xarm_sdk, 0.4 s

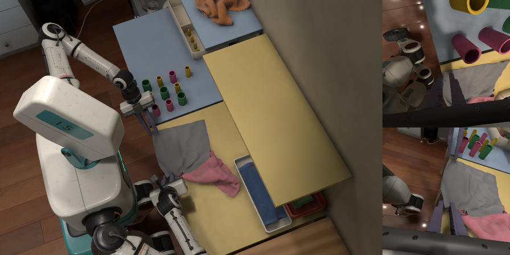R 269 18 19, 14 67 -73, 99 -1 17, 17. L 272 231 22, 14 -50 -85, 99 -1 17, 17. Base. Camera 267 -600 1515, 9 46 -88, 93 -35 -9
right.set_servo_cartesian([268.7, 18.1, 19.5, 166.8, -41.1, 98.0])
right.set_gripper_position(111)
left.set_servo_cartesian([271.7, 230.8, 22.5, 168.7, 29.4, 83.7])
left.set_gripper_position(115)
base.move(0.0, 0.0, 0.0)

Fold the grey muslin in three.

right.set_servo_cartesian([264.6, 16.7, 23.0, 167.5, -41.0, 97.6])
right.set_gripper_position(145)
left.set_servo_cartesian([267.3, 231.5, 26.5, 169.2, 29.6, 84.0])
left.set_gripper_position(161)
base.move(0.2, 0.0, 0.0)
